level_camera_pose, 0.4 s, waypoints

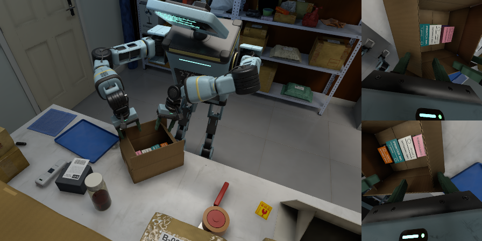R -220 789 785, 15 99 7, -88 17 -44, 78. L -68 795 823, -33 93 -17, -91 -36 -19, 57. Base. Camera 1729, 2 67 74, 100 -2 0
R445697446515599507412517456078 L483699456467593483409464481057 B500500500

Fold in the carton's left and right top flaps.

R457705452513599506411514456110 L481708455445579473417444504044
